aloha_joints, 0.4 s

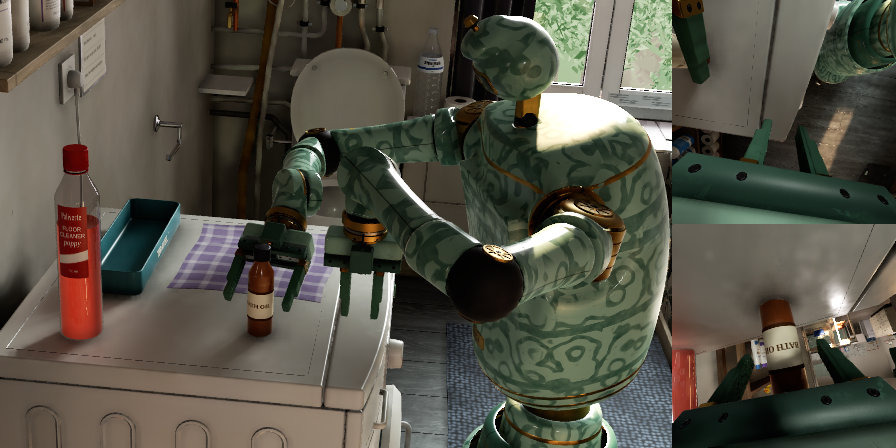R joints 89 25 -80 106 70 -48 36, 557 88 66, 38 76 -53, -89 45 0, 85. L joints 115 50 -86 126 -116 118 -69, 417 187 93, 0 -1 -100, -96 29 0, 33. Torso joints 211. Base. Camera 753 1631 853, -18 -90 -39, -98 17 6
[2.007, 0.868, -1.494, 2.199, -2.027, 2.055, -1.212, 0.30, 1.548, 0.431, -1.392, 1.843, 1.221, -0.845, 0.632, 0.77, 0.211, 0.000, 0.000, 0.000]

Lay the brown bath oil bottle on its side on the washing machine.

[2.007, 0.868, -1.494, 2.199, -2.027, 2.054, -1.212, 0.30, 1.543, 0.430, -1.391, 1.843, 1.205, -0.843, 0.634, 0.41, 0.211, 0.000, 0.000, 0.000]
